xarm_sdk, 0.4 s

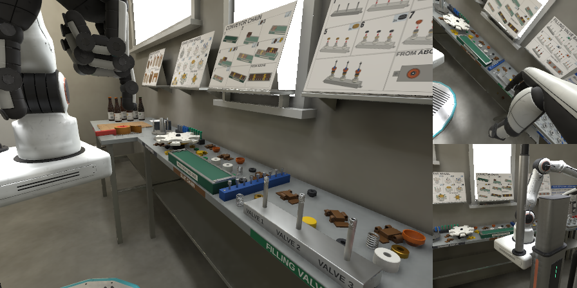R 6 -454 342, 0 1 -100, 100 -4 0, 76, tips 22 -1 177, 21 130 178, 9 62 105, -14 57 94, -30 55 85. Base. Camera -106 -788 364, 72 64 -25, 67 -75 1
arm.set_servo_cartesian([5.6, -454.2, 342.0, 179.9, -0.5, 87.6])
arm.set_gripper_position(475)
arm.move_thumb(21.7, -1.4, 176.6)
arm.move_index(21.3, 130.3, 178.1)
arm.move_middle(8.5, 61.9, 105.4)
arm.move_ring(-13.9, 57.0, 94.2)
arm.move_little(-30.4, 55.4, 85.1)
base.move(0.0, 0.0, 0.0)

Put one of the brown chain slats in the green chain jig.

arm.set_servo_cartesian([118.2, -448.2, 364.0, 180.0, -0.1, 81.5])
arm.set_gripper_position(302)
arm.move_thumb(21.6, 18.8, 176.5)
arm.move_index(21.4, 110.0, 173.2)
arm.move_middle(8.6, 61.9, 105.3)
arm.move_ring(-13.9, 57.1, 94.2)
arm.move_little(-29.7, 55.1, 85.7)
